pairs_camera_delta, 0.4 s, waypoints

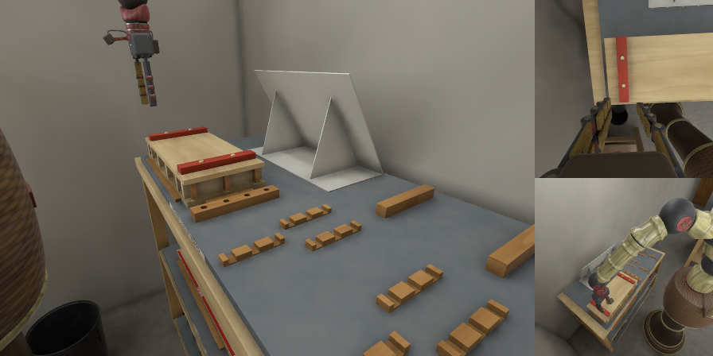R -362 -247 896, 3 92 39, 51 32 -80, 51. Base. Camera 321, -3 -92 -38

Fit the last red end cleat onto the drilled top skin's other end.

position x=-27 y=-12 z=-22 rotation rx=-0.3 ry=+0.3 rz=-0.2 grip=+19 | base forward=-1 left=-1 turn_left=+0.0
